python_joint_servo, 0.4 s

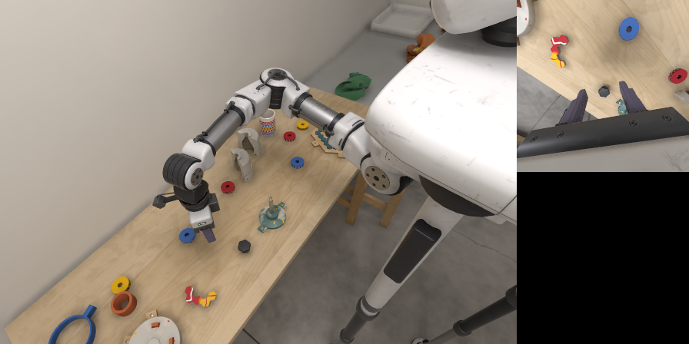R joints 5 98 -85 113 100 -92 45, 514 355 1016, -1 0 -100, 89 -45 -1, 58. Torso joints 690. Base. Camera 107 476 1662, 52 -40 -75, -68 -72 -9
arm.servo_j([0.090, 1.710, -1.478, 1.977, 1.744, -1.598, 0.788])
arm.gripper.move(0.058)
torso.move(0.690)
base.move(0.000, 0.000, 0.000)

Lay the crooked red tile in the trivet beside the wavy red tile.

arm.servo_j([-0.206, 1.667, -1.578, 1.728, 1.675, -1.540, 0.834])
torso.move(0.689)
